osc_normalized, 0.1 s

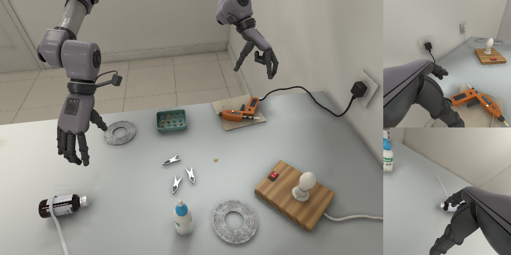R 620 -56 879, 0 -1 -100, 100 -1 0, 96, tips 15 -12 123, 26 105 124, 5 106 125, -16 106 122, -40 102 103. L 224 329 883, 43 -8 -90, -19 -98 0, 96, tips 15 12 123, 26 -106 124, 5 -107 126, -11 -40 66, -27 -38 60. Camera 959 326 1376, -65 -20 -73, -24 97 -5

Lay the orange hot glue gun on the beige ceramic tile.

done
